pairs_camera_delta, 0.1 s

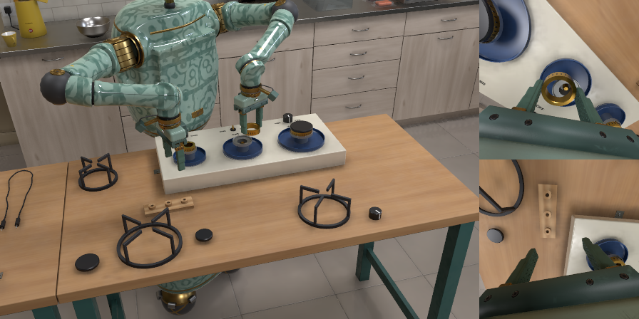R -195 0 1512, 4 84 54, -52 -44 73, 81. L 40 -109 1670, 3 85 53, -74 38 -56, 58. Base. Camera 947, -4 -85 -53

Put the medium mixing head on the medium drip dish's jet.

R: position x=-34 y=+24 z=-37 rotation rx=-0.3 ry=-0.5 rz=+0.3 | L: position x=-25 y=+13 z=+7 rotation rx=+0.0 ry=-0.1 rz=+0.2 grip=-12 | base forward=+0 left=+0 turn_left=+0.0
